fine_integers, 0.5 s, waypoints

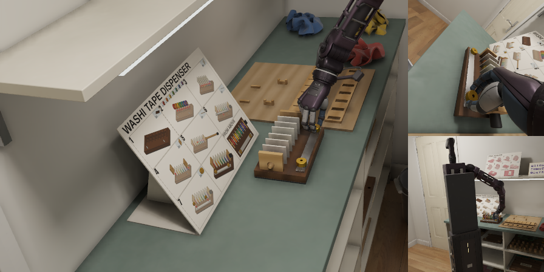R 122 -447 48, 2 -4 -100, 96 27 0, 22, tips 13 21 105, 21 56 106, 6 56 105, -8 35 47, -18 35 43. Base. Camera 847 486 785, -33 -78 -53, -87 47 -14
12205,-44697,4849,18747,24722,-383,2209,1299,2134,10480,2057,5577,10553,555,5630,10534,-845,3508,4684,-1811,3476,4257,0,0,0

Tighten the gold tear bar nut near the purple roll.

12259,-44627,4763,7902,29846,-150,3258,1300,1683,10478,2050,6136,10556,555,6233,10531,-841,3365,5345,-1769,3327,4773,-6,16,2
